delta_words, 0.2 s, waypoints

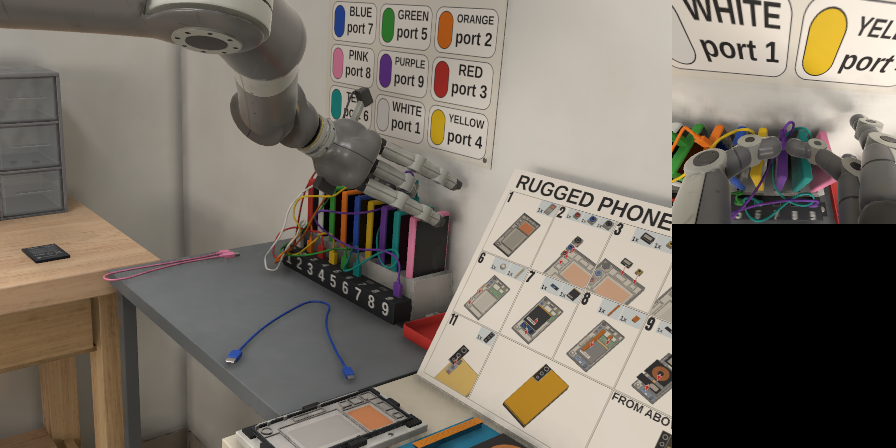R 113 287 1169, 72 50 48, 58 -4 -81, 4, tips 0 -15 158, 30 95 177, 0 12 160, -30 95 176. Base. Camera 473, 1 29 96, 100 -4 0

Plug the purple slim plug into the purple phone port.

R down 4 near 1 tipaway 2 tipright 2 close 4t500516488i500501500m500477486r500500500 B500500500
